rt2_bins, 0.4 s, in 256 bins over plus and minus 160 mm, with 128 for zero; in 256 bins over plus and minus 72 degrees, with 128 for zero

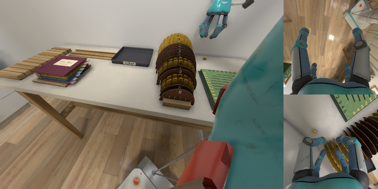R 274 -654 117, -9 10 -99, 76 65 0, 41, tips 0 -27 123, 27 0 123, 0 27 123, -26 0 123. L 343 467 347, 0 1 -100, 0 -100 -1, 126, tips 0 73 123, 73 0 123, 0 -73 123, -73 0 123. Base. Head -45 46. Camera 133 -57 247, 49 -49 -72, -71 -71 0

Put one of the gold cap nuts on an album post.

0 119 98 92 123 123 168 173 128 128 128 128 128 128 128 128 128 128 128 128 128 128 128 128 128 128 0 128 128 128 128 128 128 128 128 128 128 128 128 128 128 128 128 128
